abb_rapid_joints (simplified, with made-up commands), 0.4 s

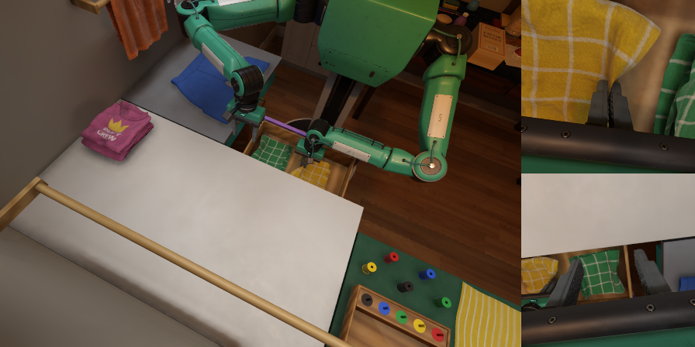R joints 80 53 -78 112 -98 90 58, 559 -244 941, 11 5 -99, 1 -100 -5, 60. L joints 61 16 -98 107 53 -84 95, 413 -22 702, 7 0 -100, -1 -100 0, 3. Torso joints 596. Base. Camera 1071 -24 1664, -48 -13 -87, -41 91 9
T_ROB_R: MoveAbsJ [79.7,53.0,-78.0,112.4,-98.2,89.8,57.7], v10, fine, tool0;
T_ROB_R: g_MoveTo 60.4;
T_ROB_L: MoveAbsJ [60.7,16.5,-98.3,107.4,53.5,-84.2,94.7], v10, fine, tool0;
T_ROB_L: g_MoveTo 3.3;
Set_torso [596.1];
Set_base [0.0,0.0,0.0];

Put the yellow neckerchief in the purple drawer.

T_ROB_L: MoveAbsJ [60.5,15.7,-98.2,106.8,53.3,-84.2,94.7], v20, fine, tool0;
T_ROB_L: g_MoveTo 40.2;
Set_base [-0.1,0.0,0.0];
